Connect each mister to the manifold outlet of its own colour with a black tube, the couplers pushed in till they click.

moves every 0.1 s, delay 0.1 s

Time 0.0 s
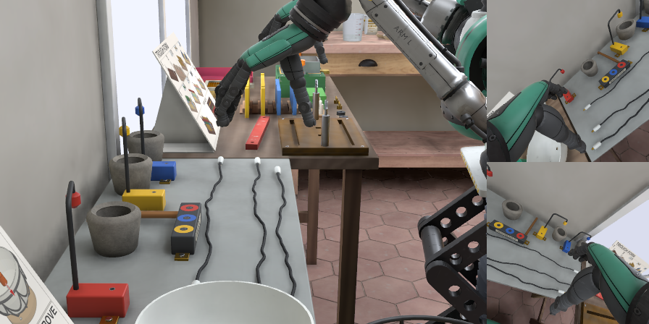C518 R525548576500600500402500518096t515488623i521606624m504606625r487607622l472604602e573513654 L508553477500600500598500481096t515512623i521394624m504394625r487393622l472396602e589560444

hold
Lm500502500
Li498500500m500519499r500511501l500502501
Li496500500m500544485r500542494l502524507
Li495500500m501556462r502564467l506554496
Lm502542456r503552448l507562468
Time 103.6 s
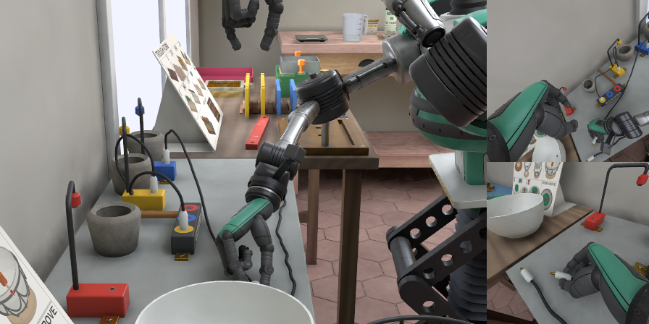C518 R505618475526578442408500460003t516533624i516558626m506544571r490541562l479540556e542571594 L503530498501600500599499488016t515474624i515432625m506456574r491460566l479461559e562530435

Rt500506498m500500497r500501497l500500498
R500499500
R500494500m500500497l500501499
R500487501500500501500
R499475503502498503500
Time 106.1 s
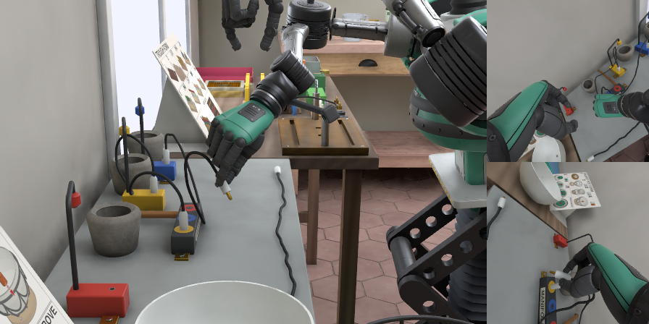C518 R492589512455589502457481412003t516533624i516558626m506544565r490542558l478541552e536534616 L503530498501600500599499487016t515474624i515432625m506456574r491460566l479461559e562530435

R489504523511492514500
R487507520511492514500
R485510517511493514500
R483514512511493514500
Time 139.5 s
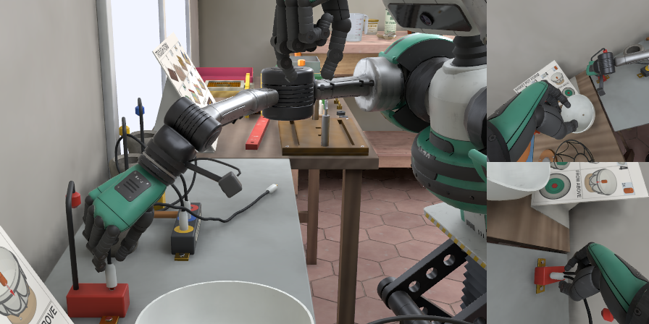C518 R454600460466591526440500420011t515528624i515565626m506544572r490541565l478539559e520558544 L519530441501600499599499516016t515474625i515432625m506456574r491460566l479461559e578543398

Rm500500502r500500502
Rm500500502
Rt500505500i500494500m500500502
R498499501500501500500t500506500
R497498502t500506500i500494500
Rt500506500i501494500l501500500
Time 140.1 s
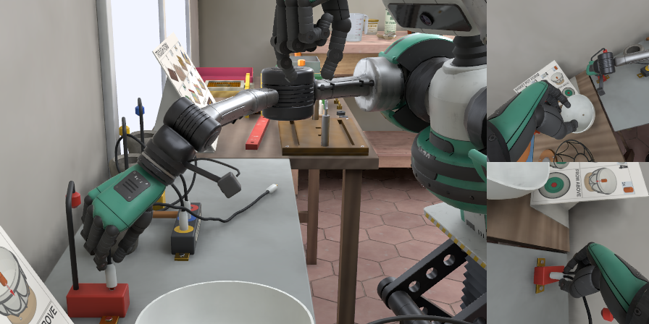C518 R453600461466591526439500421003t515533625i516560626m506544574r490541566l478539559e520558544 L519530441501600499599499516016t515474625i515432625m506456574r491460566l479461559e578543398

Rt500505500i501494500
Rt500506500i501494500
Rt500506499i501494499
Rt500507499i500498499
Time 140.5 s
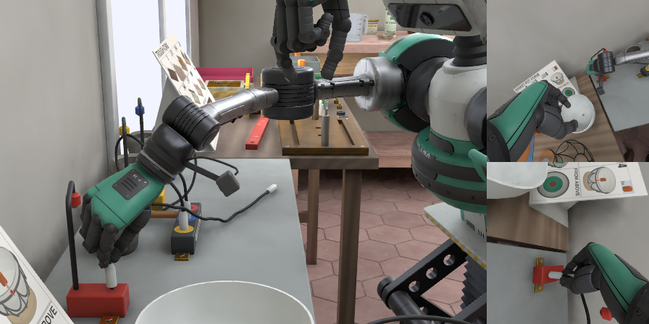C518 R453600461466591526439500421000t515537625i516556626m506544574r490541566l479539559e520558544 L519530441501600499599499516016t515474625i515432625m506456574r491460566l479461559e578543398

Rt500509499
Rt500508498i501492498
Rt501509497i502487497m500500498r500500498l500500499
R499501500m500500497r500500497l500500497
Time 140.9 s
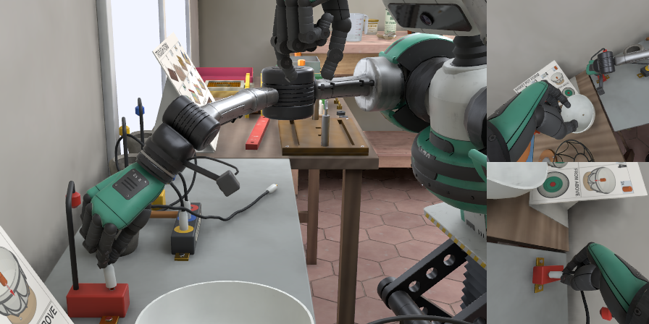C518 R453600461466590526439500421000t515539626i516556627m506544574r490541566l479539559e520558544 L519530441501600499599499516016t515474625i515432625m506456574r491460566l479461559e578543398

R499502500t501511496i502488496m500500497
Rm500500497r500500497
hold
Rm500500499
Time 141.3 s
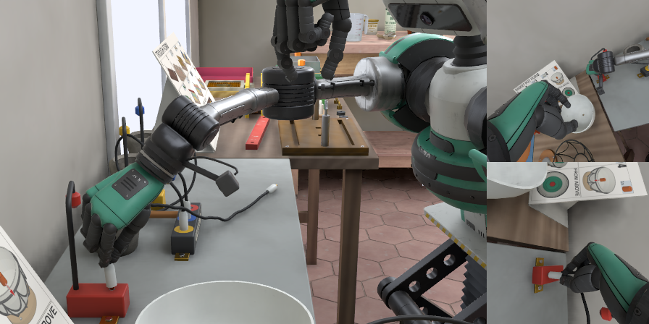C518 R453600461466590526439500421000t515538625i516555626m506544570r490541562l478539556e520558544 L519530441501600499599499516016t515474625i515432625m506456574r491460566l479461559e578543398

hold
R501504500
R501506501
R501508501
R501510501
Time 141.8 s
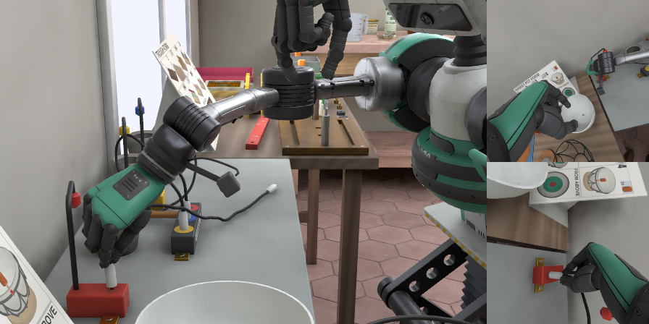C518 R453600461466590526439499421000t515538625i516555626m506544570r490541562l478539556e520558545 L519530441501600499599499516016t515474625i515432625m506456574r491460566l479461559e578543398

R500510500
hold
hold
hold
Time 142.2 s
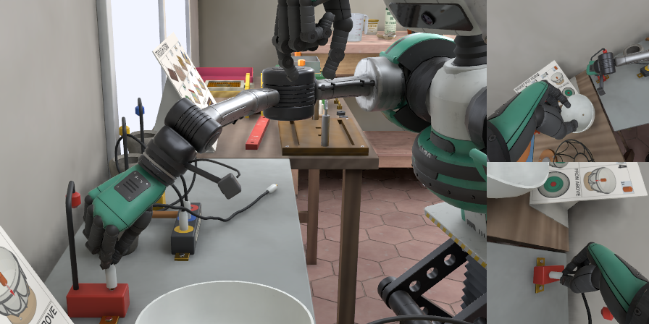C518 R453600461465590525439499421000t515538625i516555626m506544570r490541562l478539556e520558545 L519530441501600499599499516016t515474625i515432625m506456574r491460566l479461559e578543398

R500511501
R500514501
R500516501
R500517501
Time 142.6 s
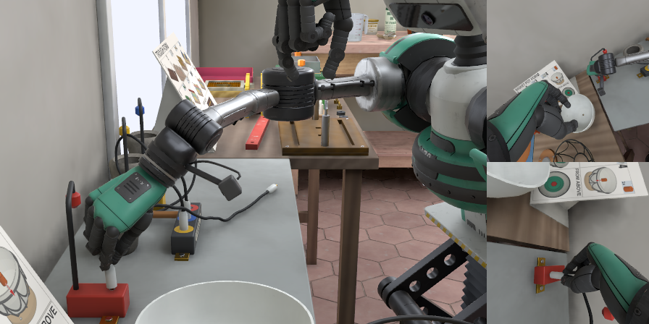C518 R453601461465590525439499421000t512539625i516556627m506544570r490541562l478539556e520559545 L519530441501600499599500516016t515474625i515432625m506456574r491460566l479461559e578543398

R500517501
hold
hold
R499508501
R499504500
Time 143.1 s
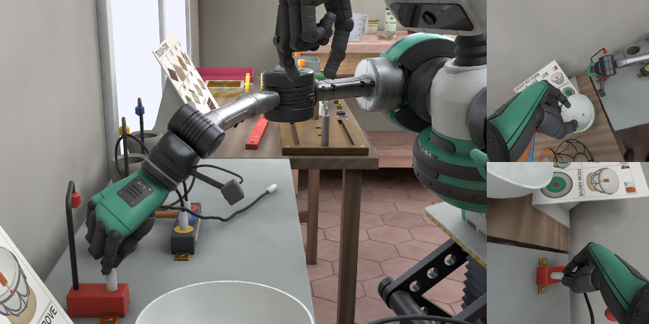C518 R454602460465590525439499420000t511540624i516556627m506544570r490541562l478539556e520559545 L520530441501600499599500516016t515474625i515432625m506456574r491460566l479461559e578543398

R500500500
R500497500
R500497500
hold
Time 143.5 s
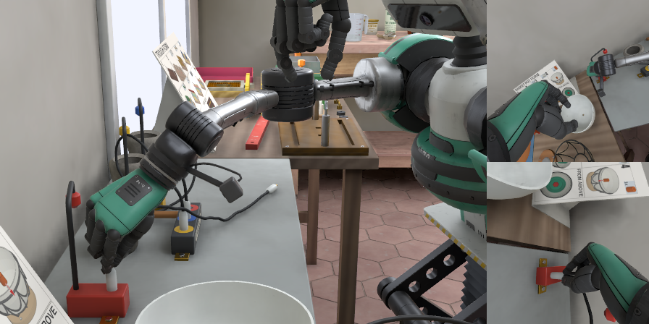C518 R454602460466591526439500421000t512539625i516556627m506544570r490541562l478539556e520559544 L519530441501600499599499516016t515474625i515432625m506456574r491460566l479461559e578543398

hold
Rm500500499l500501499
Rr500501499
R501497500
Rm500500499
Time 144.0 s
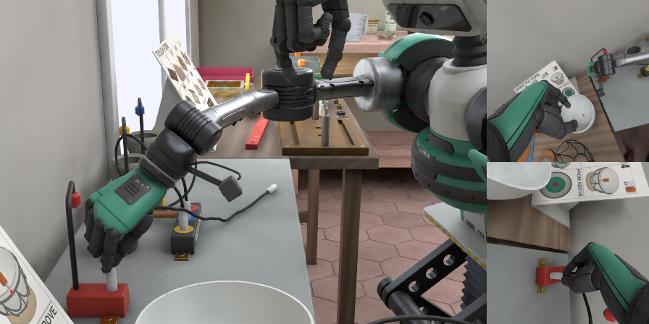C518 R454601460466591526439500421000t512539625i516556627m506544569r490541561l478540555e520558544 L519530441501600499599499516016t515474625i515432625m506456574r491460566l479461559e578543398

Rr500500499
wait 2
Rt503509498i501490497
Rt503500499i500499499m500500503r500500502l501500501
Rt502490499i499509499m500500505r500498503l500500502
Rt502487499i499512499m500500506r500498504
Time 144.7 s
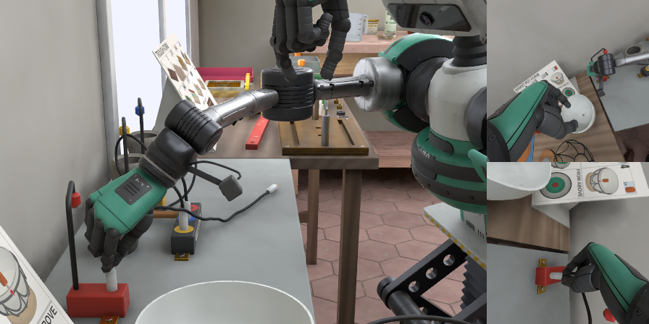C518 R454601460466591526439500421000t513538625i516556626m506544569r490541562l478540556e520558544 L519530441501600499599499516016t515474625i515432625m506456574r491460566l479461559e578543398

Rt501488500i499513499m500500502r500499503l500500502
Rt501493500i500507500m500500502
Rr500501501
Rm500500501r500501501l500499501
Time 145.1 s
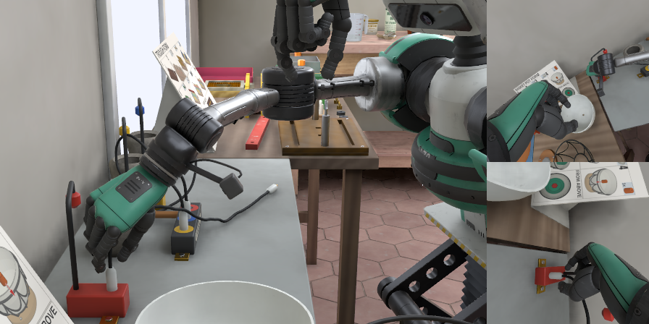C518 R454601460466591526439500421015t515526624i515568625m506544574r490540565l478540558e520558544 L519530441501600499599499516016t515474625i515432625m506456574r491460566l479461559e578543398

R506496498t500501500
R516489494
R526479494l501500501
R533470499l501500501e496478510
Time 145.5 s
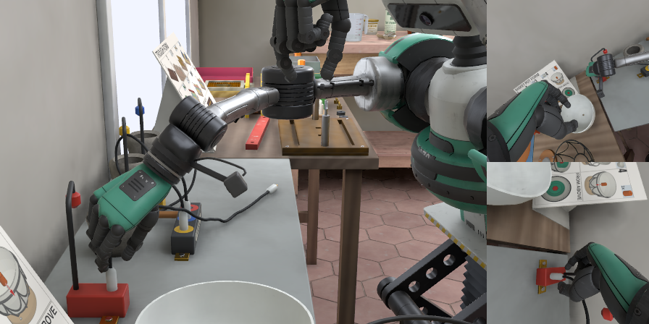C518 R458598459466591526439500421015t515526624i516568626m506544574r490540566l478539559e520556545 L519530441501600499599499516016t515474625i515432625m506456574r491460566l479461559e578543398

R534464511499503499500e494471520
R530463524497506498500t500499500e493472531
R525464534496508497500e493478538
R521466539496509496500e494484537
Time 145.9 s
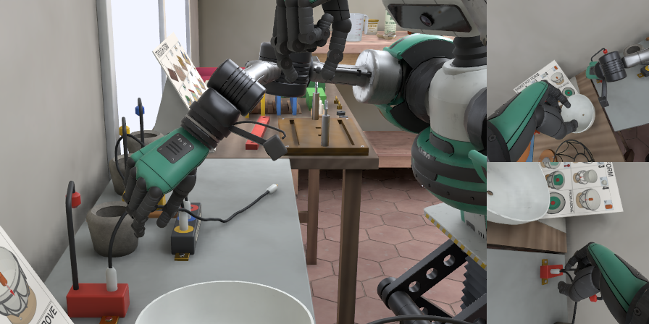C518 R471584464468592525435498424015t515526624i516568626m506544574r490541566l479539560e517545557 L519530441501600499599499516016t515474625i515432625m506456574r491460566l479461559e578543398

R519468542496509496500
R517468544496509497500
R516469546496509497500 L500502507501500500500e502497500
R514471547496510496500 L499508518502502500500e505496499
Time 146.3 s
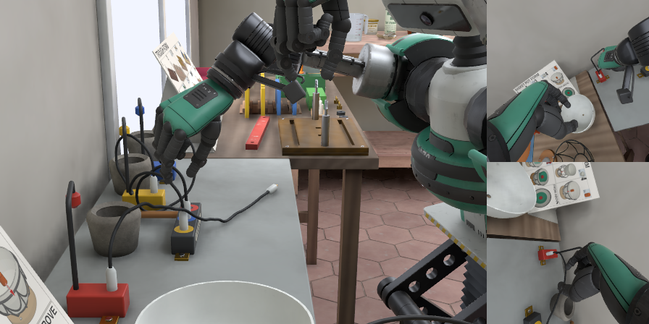C518 R479571481475594522426496433015t515525624i516568626m506544574r490541566l479539560e516540574 L519530441501600500599499516016t515474625i515432625m506456574r491460566l479461559e578543398

R513473548496510496500 L498514531504503500500e504494500
R511475549496509496500 L497519542506504500500e497497502
R510475550495509497500 L497521548507505500500e490500504
R510477551495509496500 L496523550507505499500e485501506
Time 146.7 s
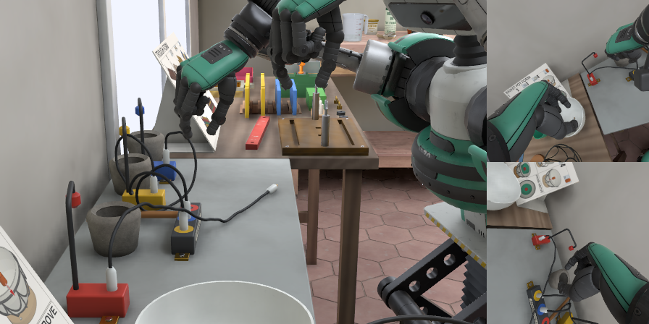C518 R484562498481596519419495442015t515525624i516568626m506544574r490541566l479539560e518538586 L518536453501600505599499512016t515474625i515432625m506456574r491460566l479461559e578541399

R510477551496509496500 L496523550507505499500e481502508
R510476551496509497500 L496523550507505500500
R510476551496509497500 L497523549507505500500
R510476551496509496500 L497523549507505499500
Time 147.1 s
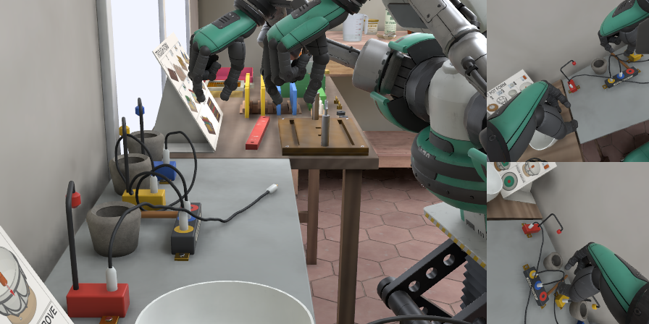C518 R489551521487598514411495454015t515525624i516568626m506544574r490541566l479539560e525537607 L517547476503599515600497503016t515474625i515432625m506456574r491460566l479461559e568543403

R510476551496509496500 L497523550507505499500
R510477551496509497500 L496523550508504500500
R510477551496509497500 L496523549508504500500e477506516
R511476551496509496500 L497523549507505500500e476506519
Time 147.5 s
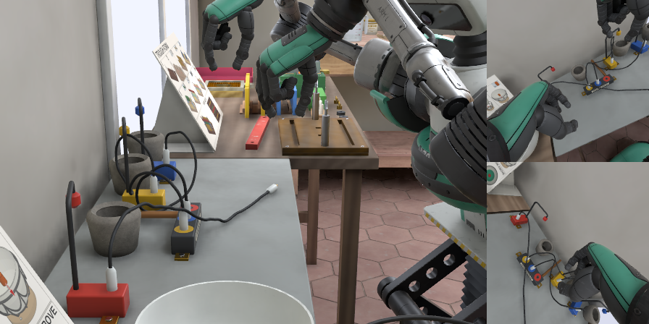C518 R493543539492599509407496465015t515525624i516568626m506544574r490541566l479539560e531538617 L516555495505597523600495497016t515474625i515432625m506456574r491460566l479461559e560544408

R511476551495509496500 L497523549507505500500e476506521
R510477550495508497500 L496524549507505500500
R509480545496507498500e525499521 L496524549507505499500
R507484535498506498500e521495515 L496524549507505499500
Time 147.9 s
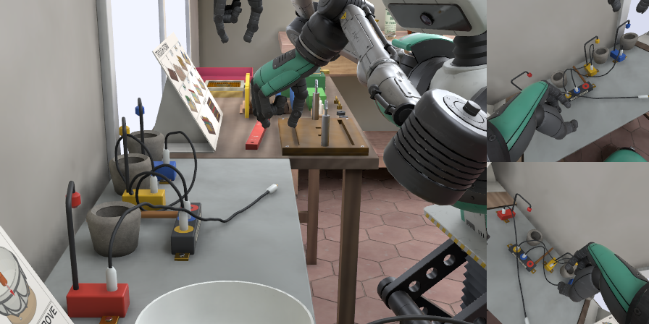C518 R498532562497600502402498478015t515525624i516568626m506544574r490541566l479539560e544539630 L515566518509594533599495489016t515474625i515432625m506456574r491460566l479461559e547548420

R505489522499504498500 L496523549507504500500
R502495509 L496523549507504500500
L495524549507505500500
R500500499500500500500 L495524549507505500500e484514530
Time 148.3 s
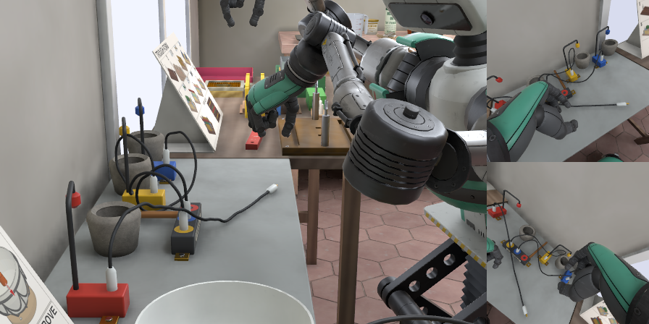C518 R499529570500600500401500483015t515525624i516568626m506544574r490541566l479539560e547538632 L514576539513590541598495481016t515474625i515432625m506456574r491460566l479461559e539554433

L495524549507504500500
L496524549507504500500
L496526548508505501500
L496528546508505500500
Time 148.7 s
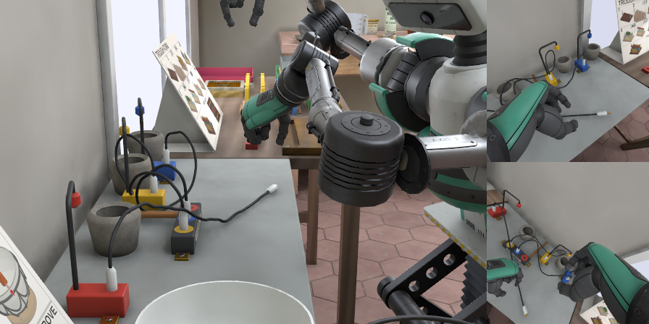C518 R500529570499600500401500483015t515525624i516568626m506544574r490541566l479539560e547538632 L513586560517586549596496474016t515474625i515432625m506456574r491460566l479461559e533561447

L498533542507504500500e495522529
R500500500 L501539537507504500500e498524524
L503539528506504500500
L503533518505503500500
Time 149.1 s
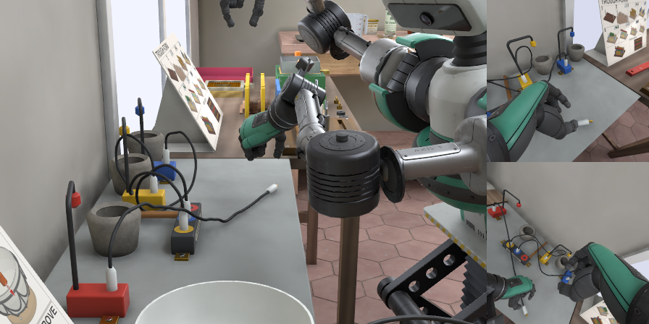C518 R499529570500600500401500483015t515525624i516568626m506544574r490541566l479539560e547538632 L513598576521581555595498468016t515474625i515432625m506456574r491460566l479461559e532568456

L502522510503501501500
L501511504
hold
L499500499500500500500
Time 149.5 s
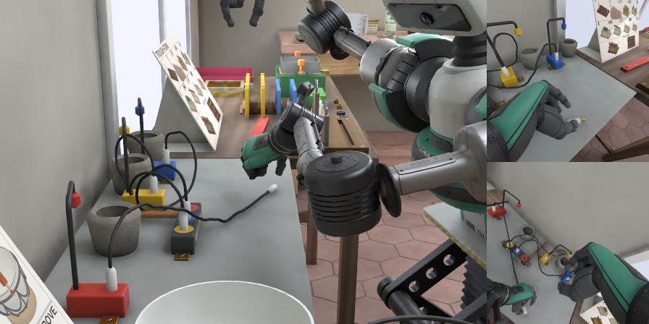C518 R499529570499600500401500483015t515525624i516568626m506544574r490541566l479539560e547538632 L515607582522578558594500465016t515474625i515432625m506456574r491460566l479461559e533575459

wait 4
R500500500
hold
hold
R500500499 L501508502501505500500
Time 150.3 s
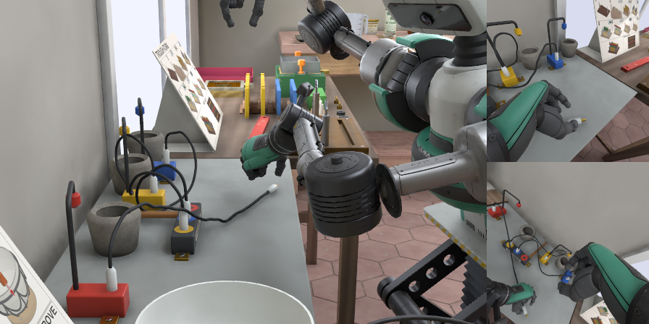C518 R499529570500600500401500483015t515525624i516568626m506544574r490541566l479539560e547538632 L514607581522578558594500465016t515474625i515432625m506456574r491460566l479461559e533575459

L502516504501510499500
L501522503501510499500
L501522502501507500500e502506500
L501518501
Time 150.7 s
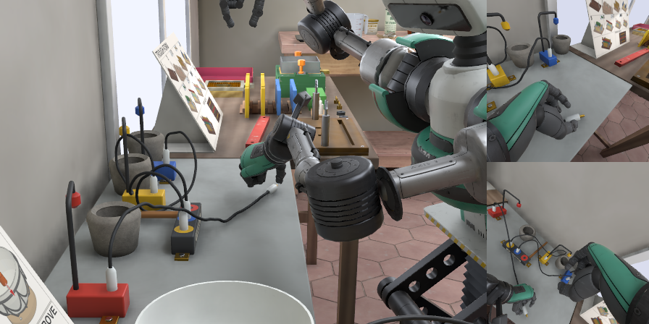C518 R499529570500600500401500483015t515525624i516568626m506544574r490541566l479539560e547538632 L515614583529577556589499454016t515474625i515432625m506456574r491460566l479461559e534578459

L501509500
L500504500
hold
hold
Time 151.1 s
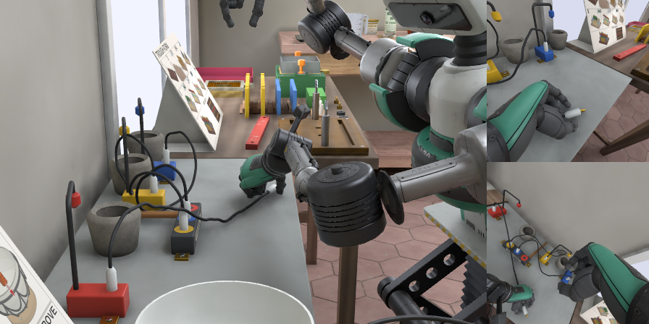C518 R499529569499600500401500483015t515525624i516568626m506544574r490541566l479539560e547538632 L515618583530577556588500453016t516475625i515432625m506456574r491460566l479461559e534579459

hold
Lt499493500i500505500
hold
Li500505500
Lt499494500i500506500
Lt499495500
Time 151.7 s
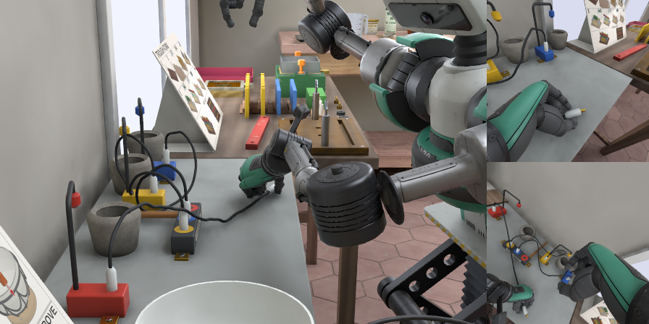C518 R499529570499600500401500483015t515525624i516568626m506544574r490541566l479539560e547538632 L515618583530577556588500453008t516469625i515437626m506456574r491460566l479461559e534579459

Lt499494500i501506500
Lt499497499i501503499
Lt499493498i501507498m500500499r499499499
Lt500488496i502511496m500500497r500500497l500500498
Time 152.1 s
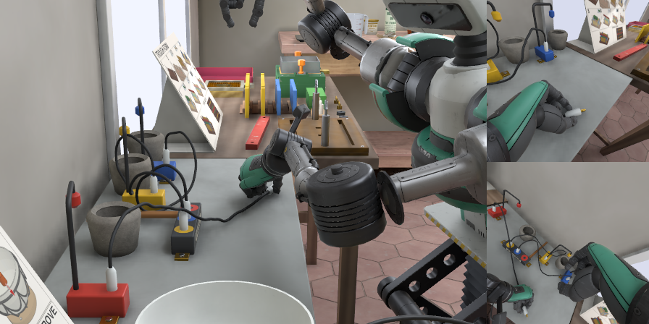C518 R499529569499600500401500483015t515525624i516568626m506544574r490541566l479539560e547538632 L515618583530577556588500453004t517467625i516440626m506456574r491460566l479461559e534579459

Lt500485495i502513496
Lt500484494i502514495m500500497r500500497l501500497
Lt499490497i501510497m500500497r500500497l501499497
Lt499494498i501506498m500500497r500500497
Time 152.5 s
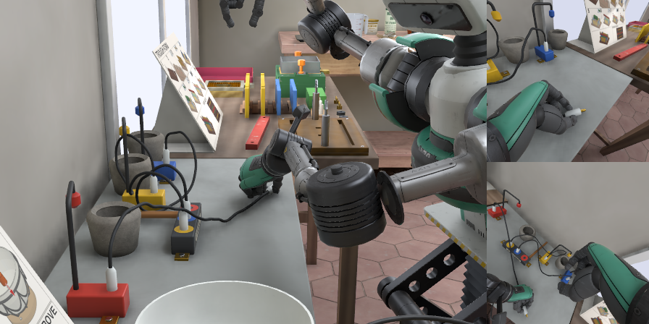C518 R499529570499600500401500483015t515525624i516568626m506544574r490541566l479539560e547538632 L515618583530577556588500453002t517465624i516441626m506456571r490460563l479461557e534579459

Lm500500497r500500497l500500498
Lm500500497l500500498
L499497499m500500497r500499498l500499498
L498492497
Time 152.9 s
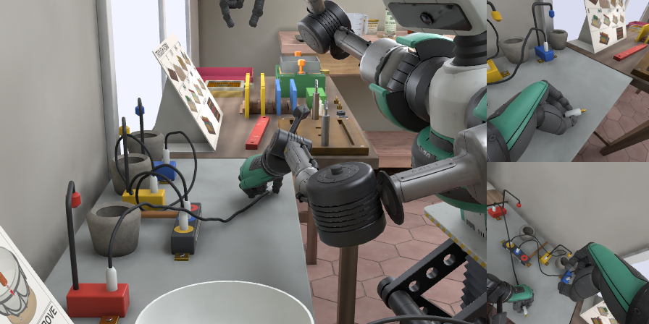C518 R499529570499600500401500483015t515525624i516568626m506544574r490541566l479539560e547538632 L515618583530577556588500453003t516466624i516441626m506456567r491460560l479461554e534579459

L495481495499501502500
L492470491497502504500m500500499r499499499l500499500
L491465490493503507500e494468496
L492468491490505511500e494464501
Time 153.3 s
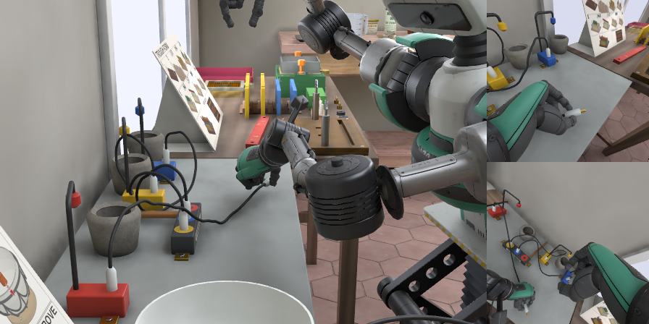C518 R499529570500600500401500483015t515525624i516568626m506544574r490541566l479539560e547538632 L512609580528580553588502452003t516466624i516440626m506456566r490459558l479459553e533571457

L494472493488506513500
L494474493487506514500
L493475491487506514500t501493498r500499500
L492477489487507514500
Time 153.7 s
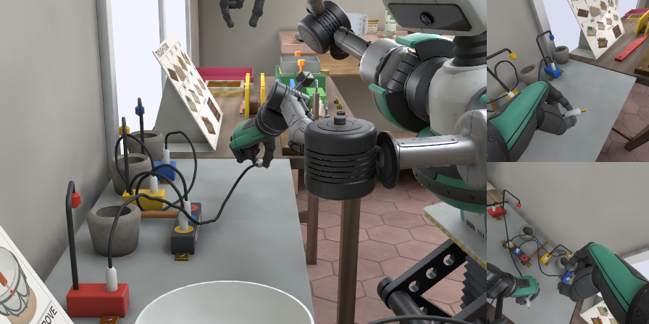C518 R499529570500600500401500483015t515525624i516568626m506544574r490541566l479539560e547538632 L509598576515592537582509444003t516466624i516440626m506456565r490459558l479459553e531558459

L491480487487507514500
L490483485487506514500
L490487483487506514500
L489490481487506514500e504478496
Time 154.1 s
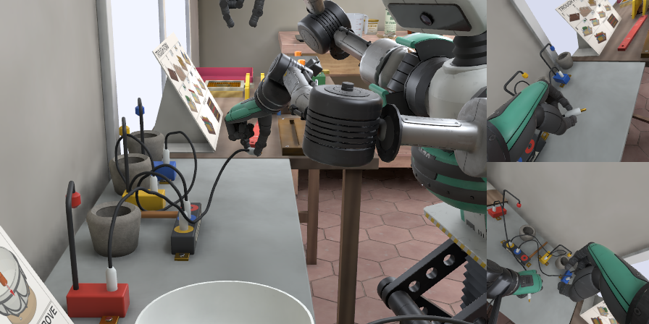C518 R499529570500600500401500483015t515525624i516568626m506544574r490541566l479539560e547538632 L504591570498598519574514434003t516466624i516440626m506456565r490458558l479459553e532548458

L489493480487506514500
L489495480487506514500
L489499479487506514500
L488500479487506514500
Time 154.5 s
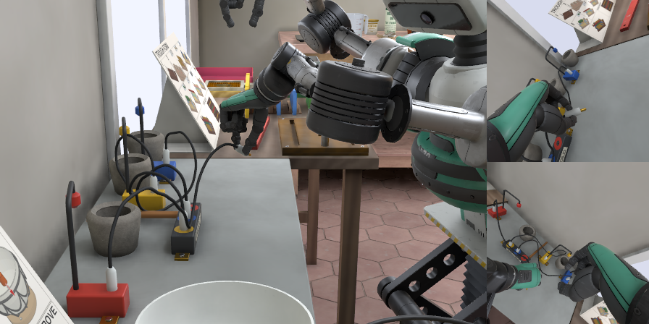C518 R499529570499600500401500483015t515525624i516568626m506544574r490541566l479539560e547538632 L499589561479598502565515425003t516466624i516440626m506456565r490458558l479459553e534541456

L488501479487506514500t502493498i500507498
L488501480487506514500
L487503480487506514500
L486505481487506514500e504490495
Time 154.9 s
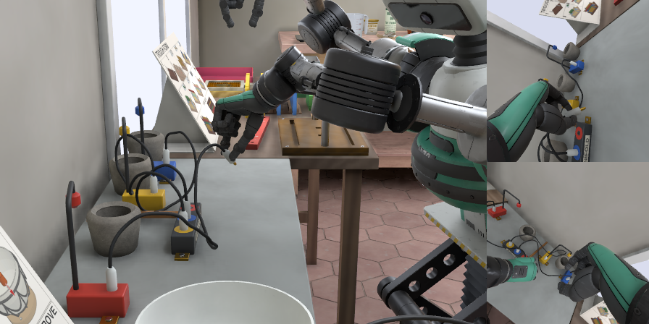C518 R499529570500600500401500483015t515525624i516568626m506544574r490541566l479539560e547538632 L493589552459590487555513417003t518466624i516440626m506456565r490458558l479459553e535538453

L485507482487506514500
L485510485486506514500t499494498
L484513487487506514500
L484516490487506514500
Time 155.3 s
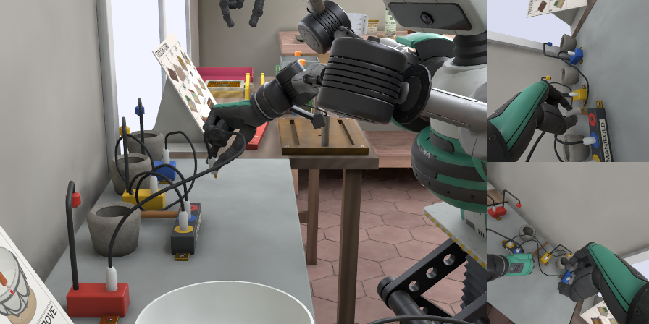C518 R499529570499600500401500483015t515525624i516568626m506544574r490541566l479539560e547538632 L486592544440577476545507411003t518466624i516441626m506456565r490458558l479459553e536536452

L485516493488506512500
L488513495491504510500
L493508496494503507500
L497504498
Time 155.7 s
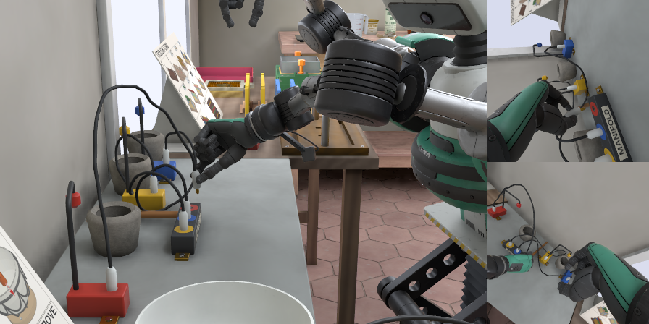C518 R499529570500600500401500483015t515525624i516568626m506544574r490541566l479539560e547538632 L480597542428563471538501408003t518466624i516441626m506456565r490458558l479459553e535537454

L500500500
hold
hold
hold
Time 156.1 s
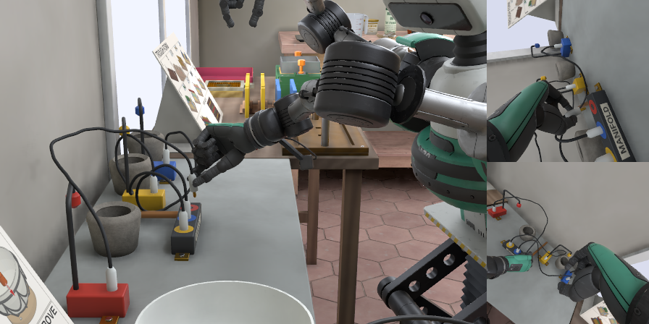C518 R499529570499600500401500483015t515525624i516568626m506544574r490541566l479539560e547538632 L479598541426560471537500407003t517466624i516441626m506456565r490458558l479459553e535537454

hold
hold
hold
Lt499494499
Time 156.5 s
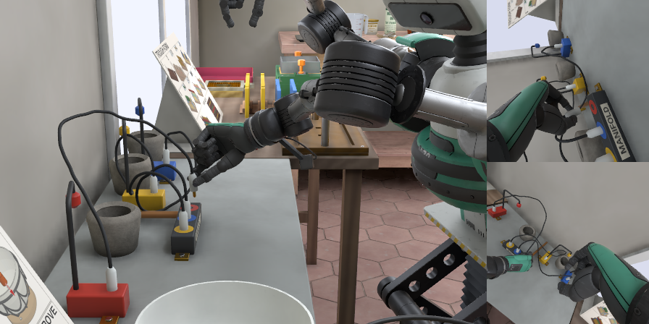C518 R499529570500600500401500483015t515525624i516568626m506544574r490541566l479539560e547538632 L479598541426560471537500407003t517466624i516441626m506456565r490458558l479459553e535537454

hold
hold
hold
hold
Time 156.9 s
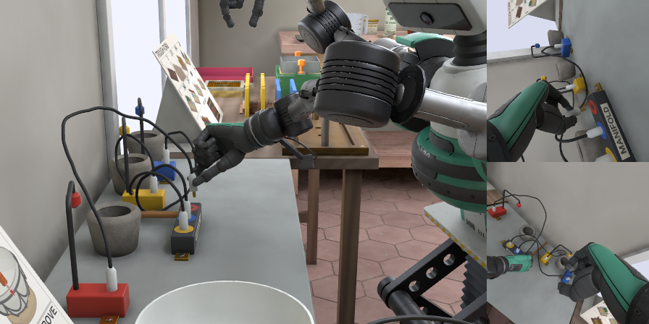C518 R499529570500600500401500483015t515525624i516568626m506544574r490541566l479539560e547538632 L479598541426560471537500407003t516466625i516441626m506456565r490458558l479459553e535537454

hold
hold
hold
hold
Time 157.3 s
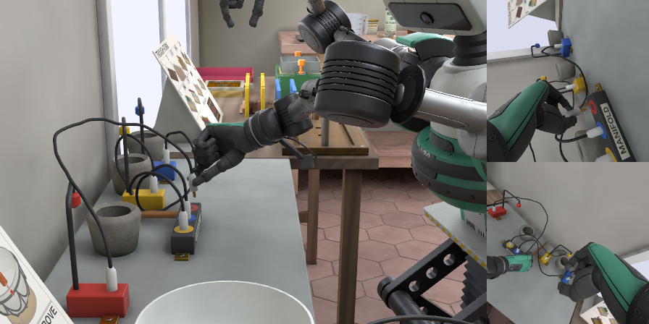C518 R499529570500600500401500483015t515525624i516568626m506544574r490541566l479539560e547538632 L479598541426560471537500407003t516466625i516441626m506456565r490458558l479459553e535537454

hold
hold
hold
hold
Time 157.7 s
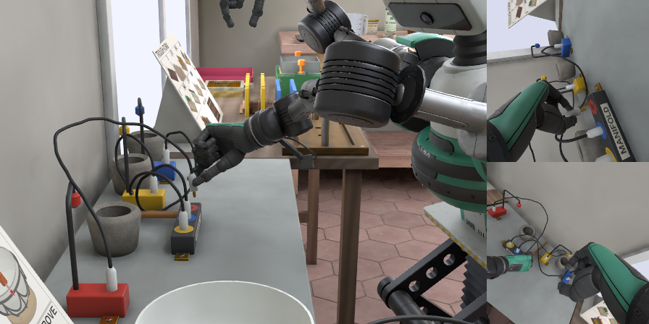C518 R499529570500600500401500483015t515525624i516568626m506544574r490541566l479539560e547538632 L479598541426560471537500407003t516466625i516441626m506456565r490458558l479459553e535537454

hold
hold
L496507500499500502500e499501504
L493513501499500504500
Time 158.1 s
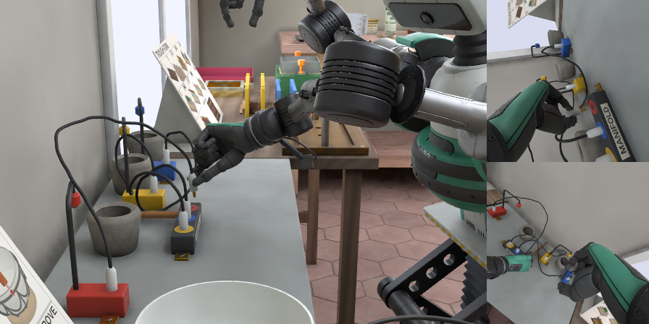C518 R499529570499600500401500483015t515525624i516568626m506544574r490541566l479539560e547538632 L478599541425560470537500407003t516466625i516441626m506456565r490458558l479459553e535538454

L494513501499500503500
L498508500
L500506499
L501505499
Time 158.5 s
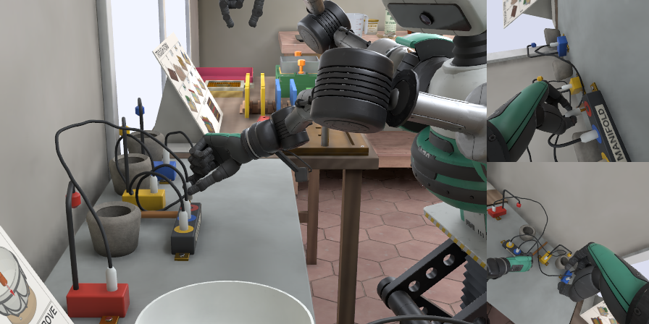C518 R499529570500600500401500483015t515525624i516568626m506544574r490541566l479539560e547538632 L477603541424557470537500407003t516466625i516441626m506456565r490458558l479459553e534540456

L500504500
L500504501
hold
hold
